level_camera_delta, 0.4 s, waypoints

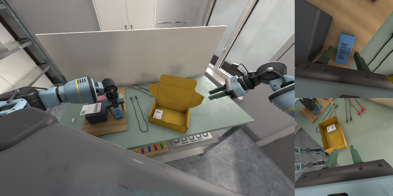R 340 358 375, -59 77 25, 46 6 89, 39. L -206 540 409, -2 100 -2, 90 2 44, 67. Base. Camera 1425, 0 71 70, 100 0 0

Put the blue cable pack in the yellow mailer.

R500500500 L499508500500500500500 B500500500
